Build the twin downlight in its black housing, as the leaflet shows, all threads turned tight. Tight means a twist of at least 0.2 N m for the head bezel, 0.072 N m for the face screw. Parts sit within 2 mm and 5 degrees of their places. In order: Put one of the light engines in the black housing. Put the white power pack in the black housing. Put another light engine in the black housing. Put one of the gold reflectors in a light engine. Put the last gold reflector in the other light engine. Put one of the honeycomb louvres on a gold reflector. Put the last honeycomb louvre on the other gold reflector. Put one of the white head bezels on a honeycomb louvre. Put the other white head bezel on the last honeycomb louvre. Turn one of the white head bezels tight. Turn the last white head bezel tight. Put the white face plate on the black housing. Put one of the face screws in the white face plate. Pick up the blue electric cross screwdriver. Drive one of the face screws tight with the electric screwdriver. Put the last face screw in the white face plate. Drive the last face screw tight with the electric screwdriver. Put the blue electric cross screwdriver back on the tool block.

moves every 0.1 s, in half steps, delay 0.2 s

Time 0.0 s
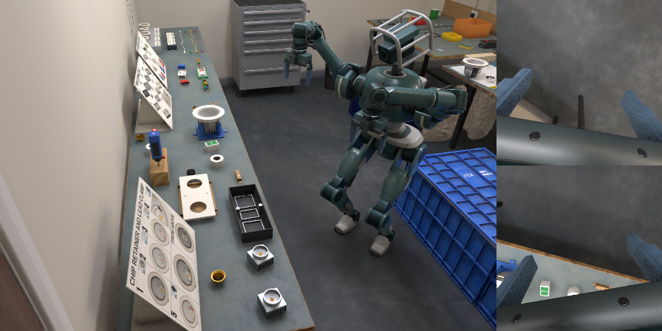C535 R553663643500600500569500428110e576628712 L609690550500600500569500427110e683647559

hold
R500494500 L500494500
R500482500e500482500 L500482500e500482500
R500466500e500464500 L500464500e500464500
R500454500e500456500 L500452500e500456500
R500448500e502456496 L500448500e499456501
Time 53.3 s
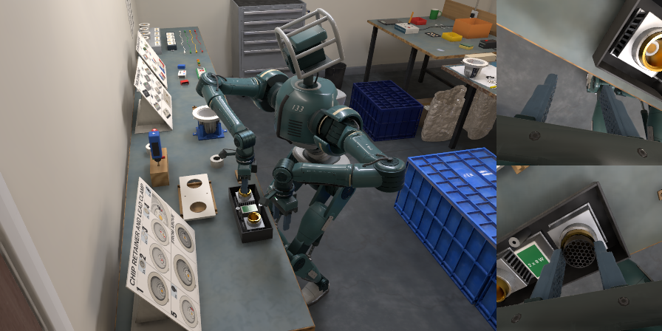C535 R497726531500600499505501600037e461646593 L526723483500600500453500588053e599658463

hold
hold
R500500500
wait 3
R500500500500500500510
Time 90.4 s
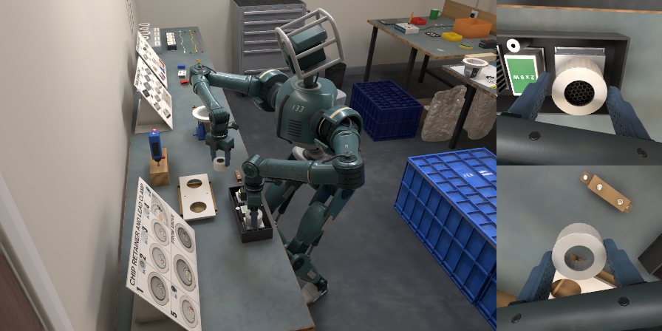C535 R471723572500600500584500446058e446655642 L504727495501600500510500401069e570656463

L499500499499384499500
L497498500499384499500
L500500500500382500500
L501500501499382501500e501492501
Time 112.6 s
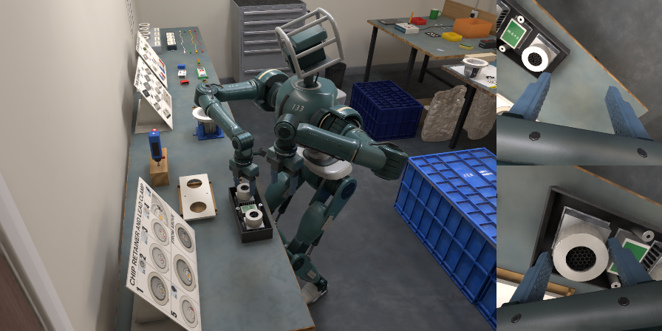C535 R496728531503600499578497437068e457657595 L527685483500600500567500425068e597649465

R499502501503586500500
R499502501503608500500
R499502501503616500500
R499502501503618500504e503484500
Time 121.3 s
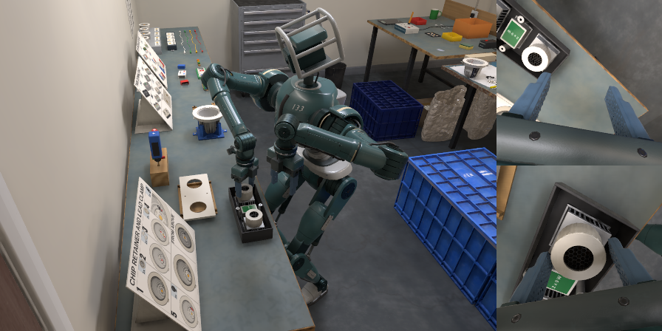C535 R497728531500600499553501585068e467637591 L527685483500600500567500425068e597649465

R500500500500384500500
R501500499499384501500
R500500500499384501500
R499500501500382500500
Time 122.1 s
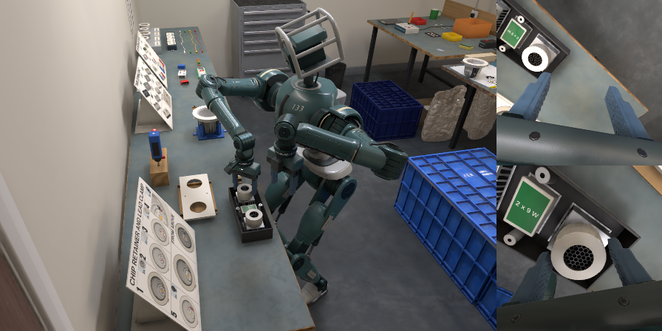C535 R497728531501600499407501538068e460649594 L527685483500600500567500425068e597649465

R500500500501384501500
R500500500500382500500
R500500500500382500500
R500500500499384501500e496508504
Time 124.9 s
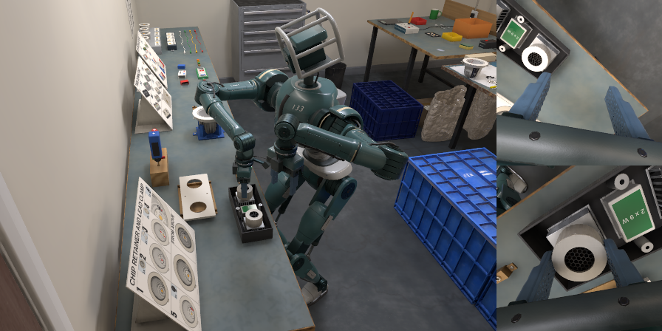C535 R497728531501600499482499402058e458655594 L527685483500600500567500425068e597649465

R500502503501614499500
R500502503500614497500
R500504503501612499500e506482497
R500504503501612499500
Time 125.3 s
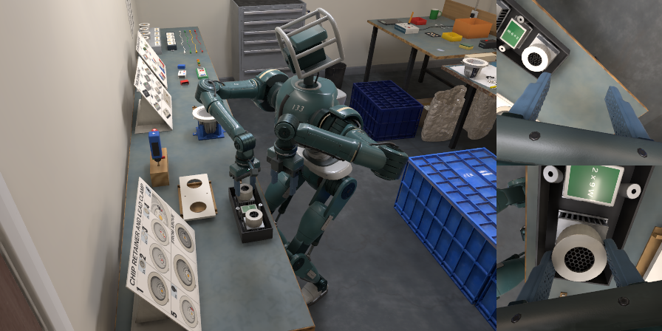C535 R497728531500600499413500450058e459652594 L527685483500600500567500425068e597649465

R501504501501612499500
R501502501500612497500
R501502501500612497500
R501502501500612497500e510480496
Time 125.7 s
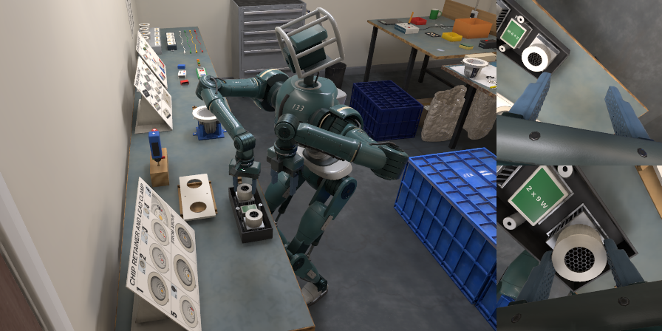C535 R497728531500600499405500533058e460649593 L527685483500600500567500425068e597649465

R501502501500612497500
R503502500500608497500
R503502500500592500500
R503502500500578500500
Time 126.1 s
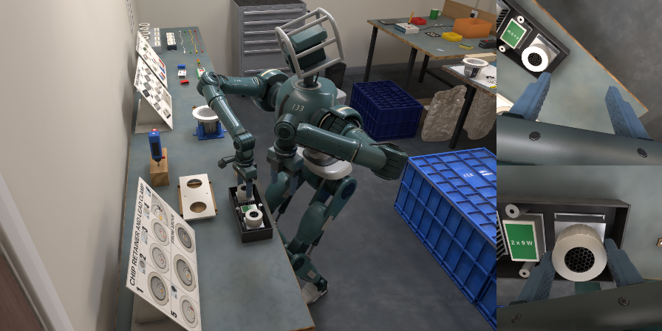C535 R496728531501600499463501593058e462644593 L527685483500600500567500425068e597649465

R503502500499570499500
R503502500499568499500
R503502500499564499500
R499502501501554499500
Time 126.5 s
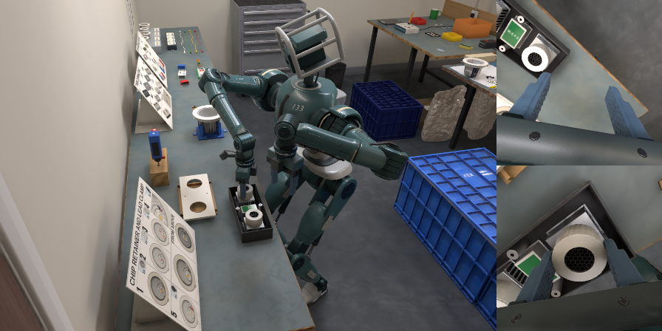C535 R497729531501600499523501597059e464641592 L527685483500600500567500425068e597649465

R499502501501532499500
R501500501500512500500
R500500503
hold
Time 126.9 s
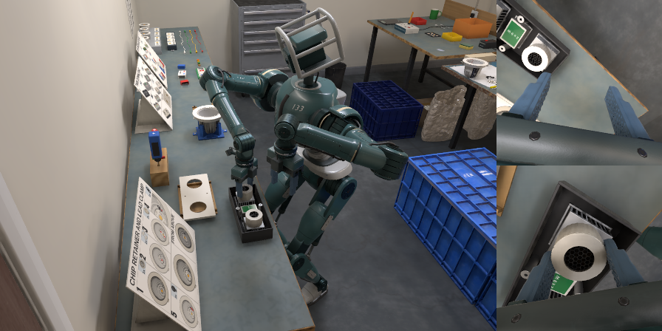C535 R497729531501600499556501583059e466639592 L527685483500600500567500425068e597649465

R500500500500500500500
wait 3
R500500500500500500510
R500500500500500500508
hold
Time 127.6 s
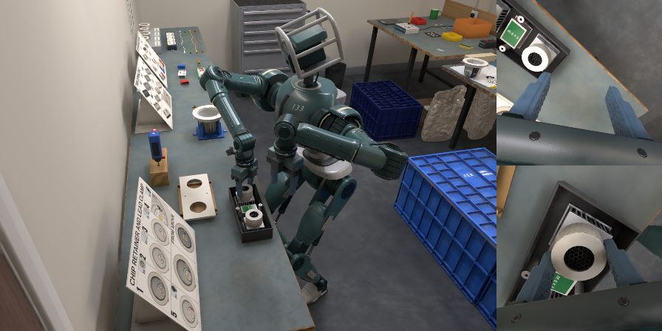C535 R497729531501600498557501582058e466639592 L527685483500600500567500425068e597649465

hold
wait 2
R493474507500492500500 L487508504500476500467
R481452518501478501500 L473516509500450500500
R460454534501448501500 L460522512500430500500
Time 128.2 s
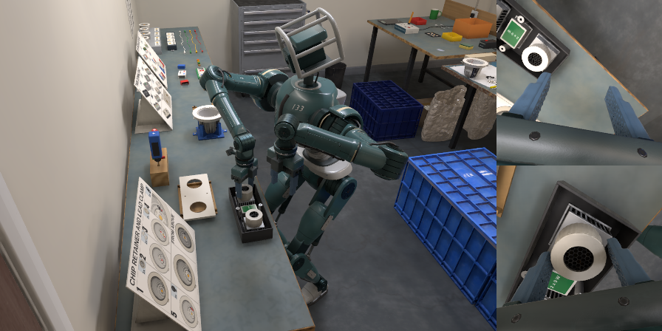C535 R497729531501600498557501582066e466639592 L527685483500600500567500425068e597649465

R444468548501418499468 L451526515500416500500e457480501
R435478554501406499500 L448530515500408500500
R431484558500404500500 L448530515499408501500
R424490562500404500500 L448530515499408501500
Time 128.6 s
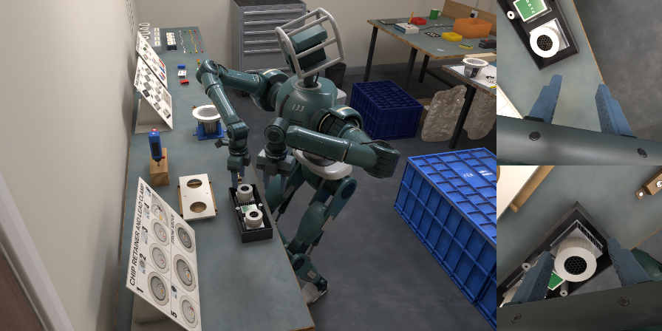C535 R489720538501600499522501598063e460637603 L518690485501600500594500467038e590646465

R415496570501404501500 L448528515500408500500e447482507
R410502574501404501500 L448528515500408500500e449482509
R413504571500404500500 L448528515499408501500e446486512
R421510564500404500500 L450530516499406501500e447490513
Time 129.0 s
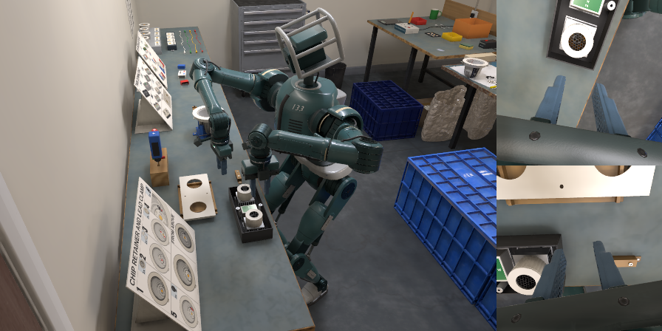C535 R471717552501600500451501587034e451641622 L507697489501600500593499536035e578643465

R429518559500404500500 L450530516500406500500e446492514
R434524555501404501500 L450530513500408500500e447492516
R438530548501408501500 L448528515499408501500
R454536536500432500500 L448528515499408501500
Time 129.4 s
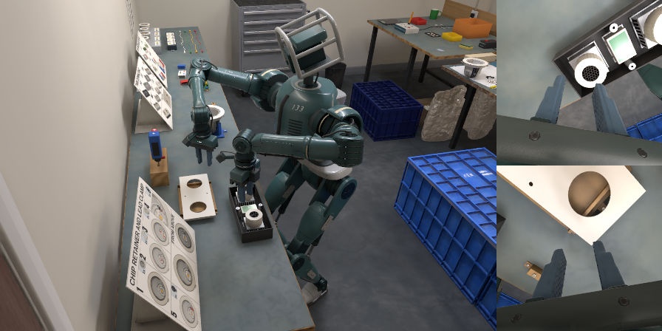C535 R454719566501600500406501533034e447648640 L495703492501600500547500588035e566640468

R473536524500458500500 L448530515499408501500
R488522511500480500500 L450530513499408501500
R496506501 L450530516499408501500e445498529
R499500499 L448528515500408500500e448496532
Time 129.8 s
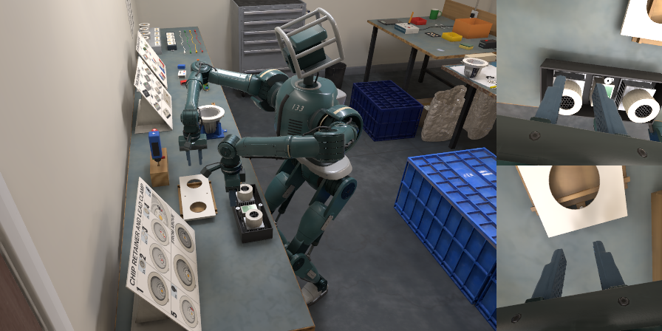C535 R443727574501600500402501481034e447654648 L484710495501600500479500598035e554640473

L448528515500408500500
L448530515499408501500
L448530515499408501500
L451528515499408501500
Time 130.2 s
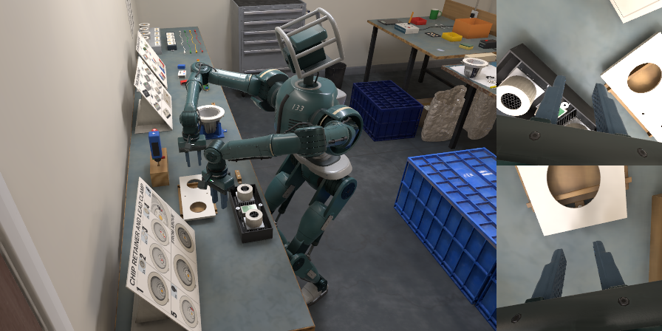C535 R443728575501600500402501479034e447654648 L473716499501600500421501561035e542640479

L453528513499414501500
L466532510499436501500
L480532508500462500500
L491520502500484500500
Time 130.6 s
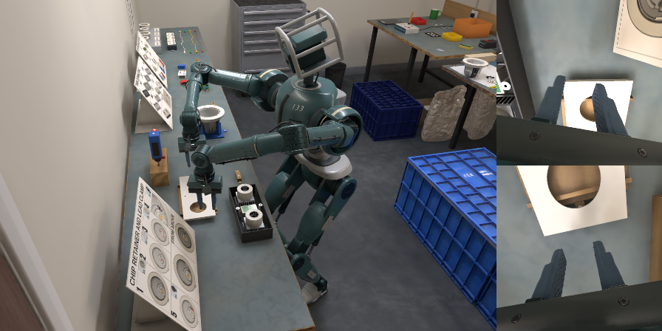C535 R443728575501600500402501479034e447654648 L462723502501600500400501497035e531643487

L497506500
hold
hold
R503520497 L499520501
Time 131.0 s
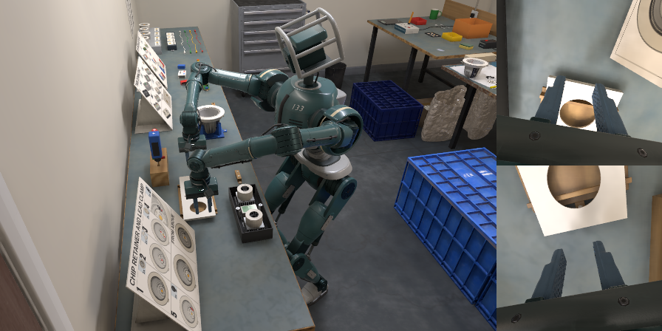C535 R443728575501600500402501479034e447654648 L459727502501600500402501479035e528646489

R504538496e498510489 L496538501e493530495
R502544496 L496544501e495536494
R500536497 L497538500
R501532499 L499532501
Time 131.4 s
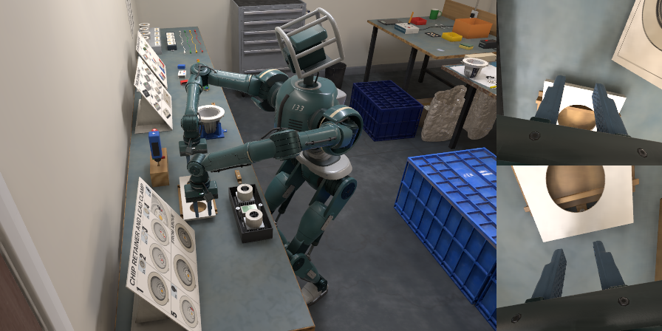C535 R443733574501600500402501479034e446656646 L458733503501600500402501480035e527649489

R500530500 L500528500
R500518500 L501518499
hold
hold
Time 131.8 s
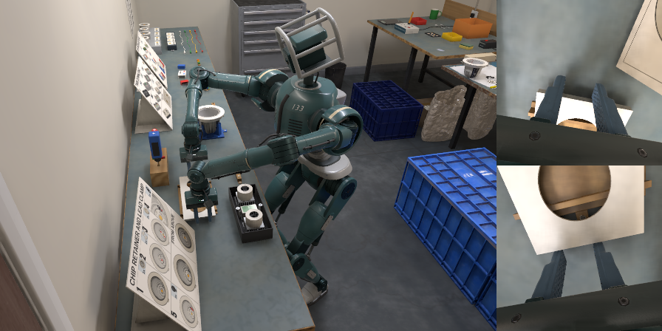C535 R443740574501600500402501479034e446659645 L458739503501600500402501480035e525654489

hold
L499500501
R500500494 L498500507
R501500489 L499500511
R503500486 L498500513
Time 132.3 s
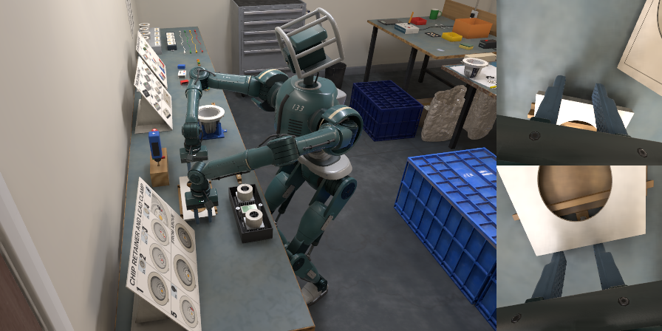C535 R444740574501600500402501479034e446659645 L458740503500600500402500480035e525655489

R504500483 L496500517
hold
hold
R508470482 L499470517
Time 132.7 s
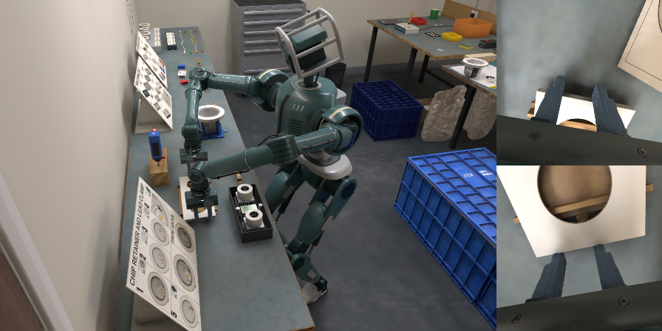C535 R444740573501600502402501479034e445659643 L458740503501600498402500479035e525654489

R518442478 L509440513
R543430467 L535432500
R569436454 L561440490
R582446447494498500500 L576450482
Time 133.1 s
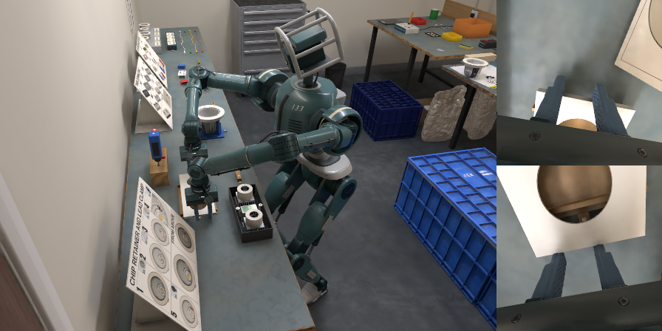C535 R445735572501600502402501479034e446657643 L459734502501600497402500479035e527650488

R586452446e507466451 L580456481
R590462445 L583464481e584480453
R593472442 L586474478e590500450
R593480439 L587484477e594508455
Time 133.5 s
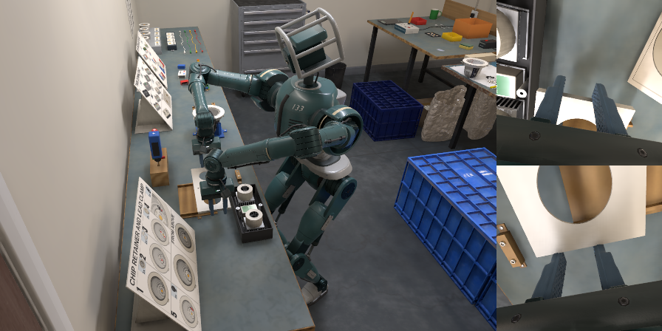C535 R461723565501600503402501479035e447650635 L475723495500600497402500479035e543641478

R593486439 L587490477e597520458
R595492441 L587494477e598524465
R592496441 L586500478e596530472
R573506450 L567510488e577538478
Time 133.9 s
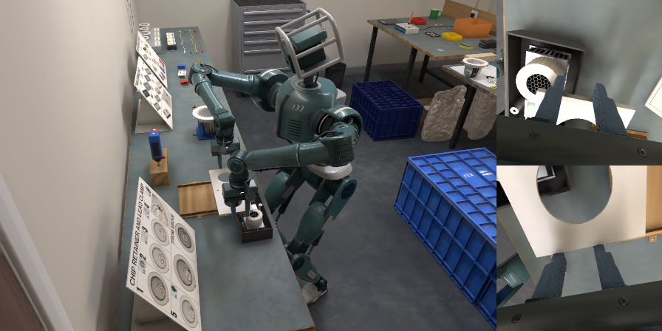C535 R480720556501600503402501479035e450646621 L495719486500600497402500479035e564642468

R550514460492500500500 L544518498
R525510471 L519514509
L504506516
hold
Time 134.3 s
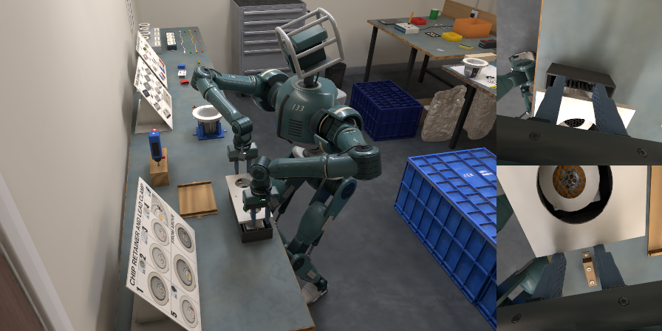C535 R495722549500600504402501479035e454645607 L510721479500600497402500479035e581649464

L498500518
R504496480 L498500518
R502502479 L498506518
R502510479492498500500 L498516515507500502500
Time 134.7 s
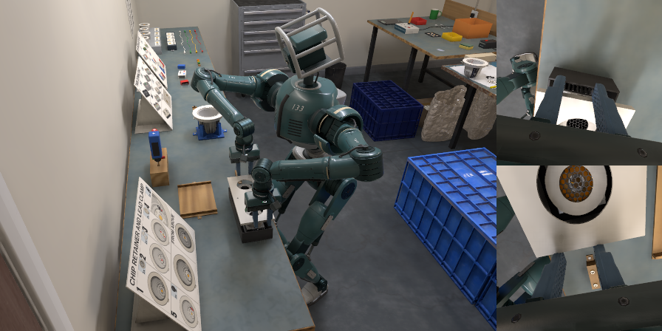C535 R496723549501600503402501479035e454646606 L510722479501600497402500479035e581649464

R502514479 L498522515
R504516480 L498524518
R502518482 L498524518
R502520482 L498524518
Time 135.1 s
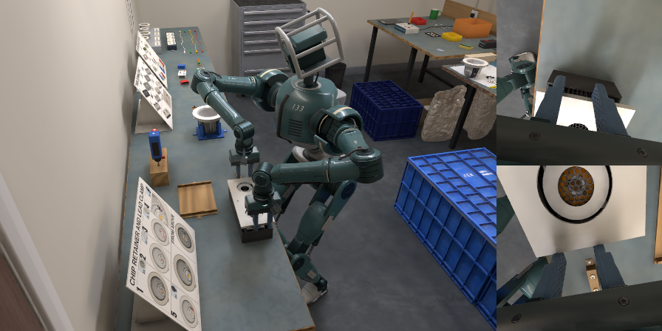C535 R496726548500600503402501478035e454647605 L511725478500600498402500479035e581651463

R504518480 L498522518
R502514482 L495518518
R502508482 L496512520
R505506482 L498510518
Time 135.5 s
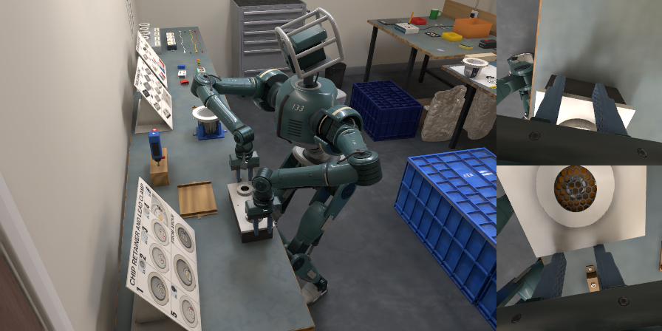C535 R496731548500600503403501478035e454650604 L511730478500600498402500478035e581652463

R505504482 L498508518e496514498
R502504482 L498508518e497520497
hold
hold
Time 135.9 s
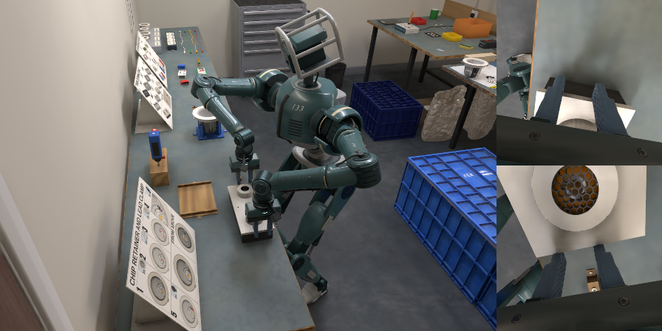C535 R496733548500600503402501478035e454651604 L511733478500600497402500478035e580654463

hold
R502498485 L497502514
R501498489 L498500510
R500496494494500500500 L500500506
R499496499 L500498503
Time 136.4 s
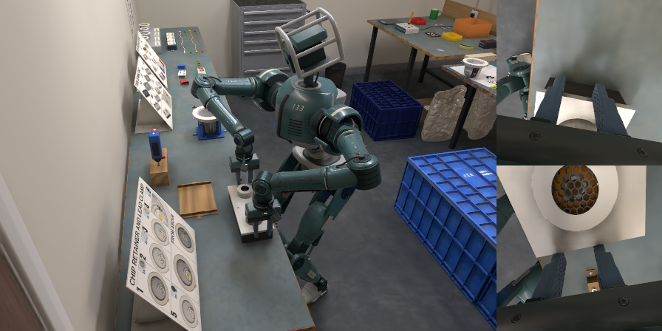C535 R496733548500600502402501478035e454651604 L511733478500600498402500479035e580656462

L500498500
hold
hold
R499486501 L500486500
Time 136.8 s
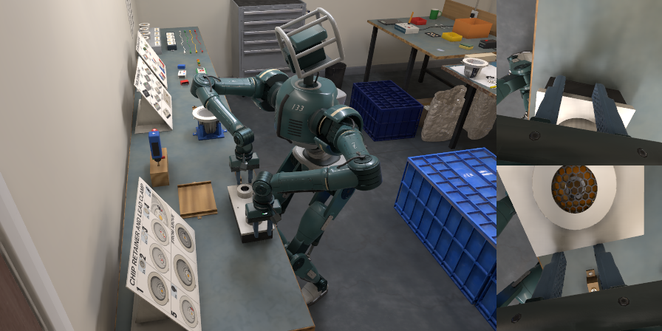C535 R496733548501600500402501478034e453651605 L511733478500600500402500479035e581656462

R500470503 L500470497
R498452504 L500450503
R491436505 L496438517499504499500
R466424510 L486448559499518499500
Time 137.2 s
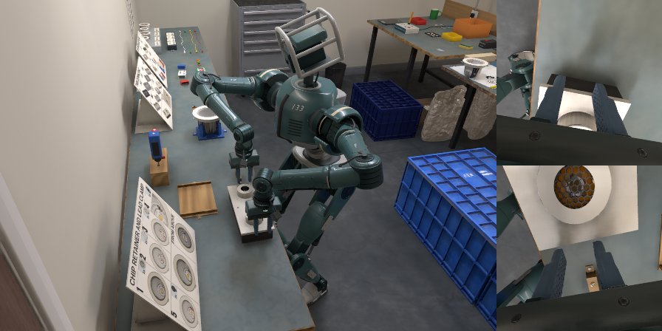C535 R496728549500600500402500478034e453649606 L511728478500600500402500479035e582655462

R438418516 L477468602500532500482e447468510
R423418522 L472480620501536499500e426466516
R417420524500502500523 L472484623501536499500e417468522
R415420523 L472488626500536500500
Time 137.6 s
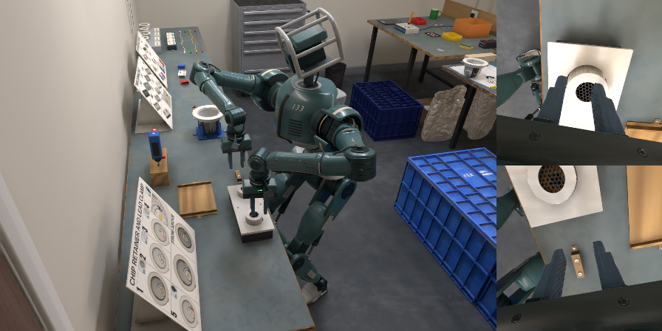C535 R486711551500600500402500478034e452643615 L507718494500600499400500496027e577649464

R415422523 L470492625500536500500
R413424523 L470498625503538500500
R411430524 L472504623503538500500
R407438525500502500500e504486529 L472512623501536501500
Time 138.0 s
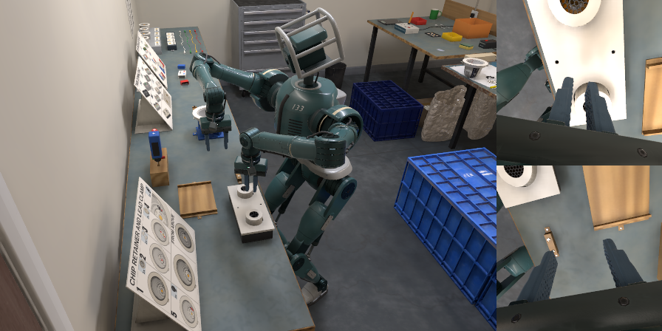C535 R467693556500600499402500479057e451638629 L501716522501600499403501523017e556643470

R400448527 L472518623501536501500
R391462529 L472524623503538500500
R388474529501502501500 L470528622501538501500e414514592
R387488530 L470528619501536501500
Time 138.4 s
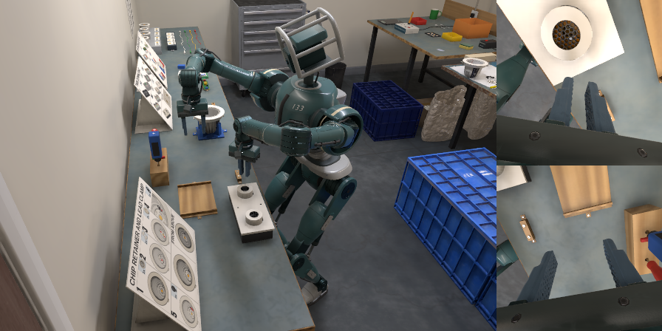C535 R446680562501600499402501480057e451636636 L495719549500600499413501550017e534643484

R388496532 L474528613500534500500
R387500530 L479532584500526500500
R394504526501502501500 L485534552501516501500
R423514519 L493522522
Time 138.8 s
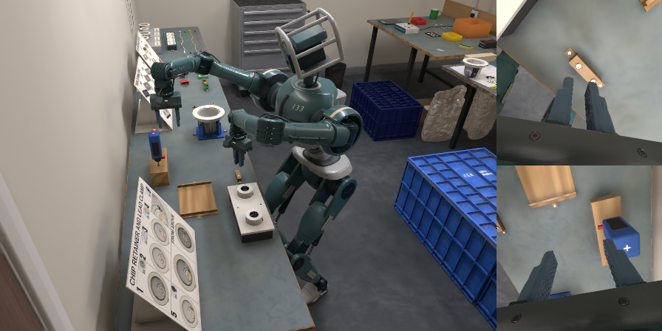C535 R420677569501600500402501480057e450639636 L489725575501600499430501571017e516647506

R453522511 L497508506
R479516503
R494508500
hold
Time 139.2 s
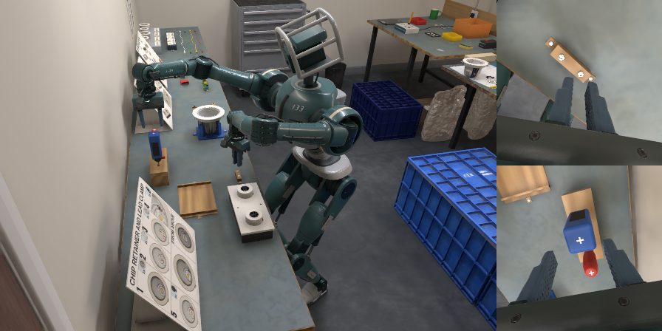C535 R406680573501600500402501481057e449642631 L488729579500600499433501574017e512651512

hold
L500520500
L500538500
L499540501
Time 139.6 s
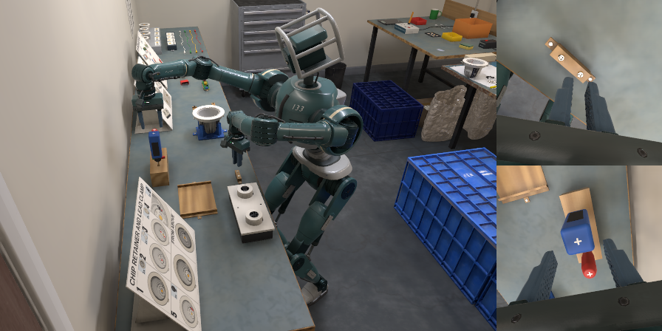C535 R405681573500600500402500481057e449642631 L488729579500600500433500574017e512651512

L497532500
L499522499
L500516500
L501508501
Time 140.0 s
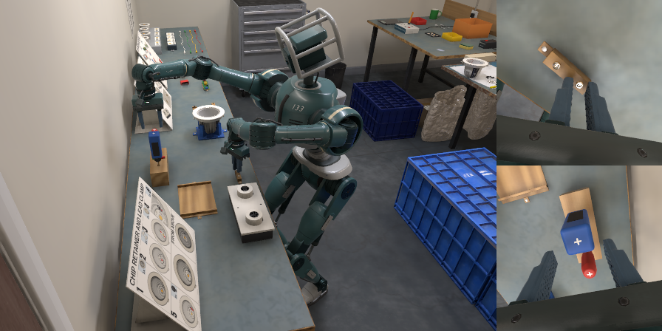C535 R405681573500600500402500481057e449642631 L487737579500600500433500574017e511655513

hold
L500502500500500500490
hold
hold
